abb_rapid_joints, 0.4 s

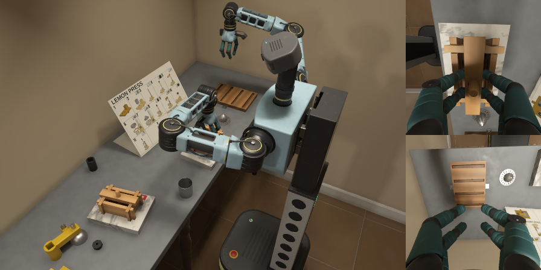R joints 141 65 -126 83 -72 104 106, 463 -429 284, 0 0 -100, 2 100 0, 26, tips 18 -21 131, 19 21 130, -19 21 131, -19 -20 131. L joints 95 18 -95 109 -87 85 90, 366 -13 106, 0 0 -100, 100 -1 0, 24, tips 19 20 130, 19 -20 131, -19 -20 131, -19 20 131. Torso joints 662. Base. Camera -170 977 1113, 37 -65 -67, -88 -48 -1
T_ROB_R: MoveAbsJ [141.2,64.7,-126.2,83.4,-71.5,103.5,105.5], vmax, fine, tool0;
T_ROB_R: g_MoveTo 25.6;
T_ROB_R: Set_thumb [18.5,-21.0,130.5];
T_ROB_R: Set_index [18.6,20.8,130.4];
T_ROB_R: Set_middle [-18.6,21.1,130.7];
T_ROB_R: Set_ring [-18.6,-20.4,130.9];
T_ROB_L: MoveAbsJ [95.3,17.9,-95.1,108.9,-86.5,84.7,89.9], vmax, fine, tool0;
T_ROB_L: g_MoveTo 24.0;
T_ROB_L: Set_thumb [18.6,20.3,130.3];
T_ROB_L: Set_index [18.6,-19.9,130.7];
T_ROB_L: Set_middle [-18.6,-20.5,130.8];
T_ROB_L: Set_ring [-18.6,19.7,130.9];
Set_torso [661.6];
Set_base [0.0,0.0,0.0];

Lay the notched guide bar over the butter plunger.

T_ROB_R: Set_thumb [18.5,-20.2,130.6];
T_ROB_R: Set_index [18.6,20.7,130.4];
T_ROB_R: Set_ring [-18.6,-21.1,130.8];
T_ROB_L: MoveAbsJ [94.5,17.9,-96.0,109.0,-87.6,83.9,90.0], vmax, fine, tool0;
T_ROB_L: g_MoveTo 9.1;
T_ROB_L: Set_thumb [18.6,7.0,126.0];
T_ROB_L: Set_index [18.6,3.8,119.9];
T_ROB_L: Set_middle [-18.6,2.9,121.1];
T_ROB_L: Set_ring [-18.6,-4.0,120.3];
